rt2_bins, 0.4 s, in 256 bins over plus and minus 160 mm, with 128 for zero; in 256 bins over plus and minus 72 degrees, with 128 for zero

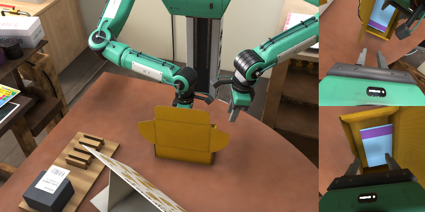R 566 61 101, 11 2 -99, 99 7 11, 79. L 596 231 227, 1 -17 -99, -96 -26 3, 32. Base. Camera 1429 283 1011, -70 -26 -67, -29 96 -7

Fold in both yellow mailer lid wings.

0 132 79 184 133 133 128 181 163 124 123 128 125 110 181 128 128 128
